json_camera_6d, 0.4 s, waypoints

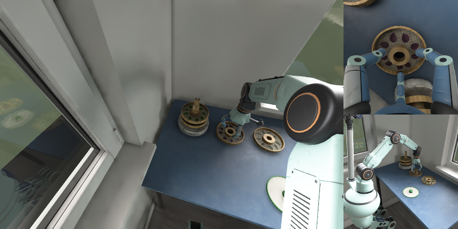R 331 78 738, 0 67 74, -92 29 -26, 74, tips 0 -44 147, 39 23 146, -39 23 146. Base. Camera 1437, 0 -66 -75
{"arm": {"position": [0.331, 0.078, 0.738], "rotation": [0.384, 0.684, -0.621, -0.923, 0.285, -0.257], "gripper": 0.074, "thumb": [0.000, -0.044, 0.147], "index": [0.039, 0.023, 0.146], "middle": [-0.039, 0.023, 0.146]}, "base": [0.000, 0.000, 0.000]}

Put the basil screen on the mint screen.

{"arm": {"position": [0.329, 0.096, 0.767], "rotation": [0.382, 0.693, -0.612, -0.924, 0.282, -0.257], "gripper": 0.074, "thumb": [0.000, -0.045, 0.147], "index": [0.039, 0.022, 0.146], "middle": [-0.039, 0.023, 0.146]}, "base": [0.000, 0.000, 0.000]}
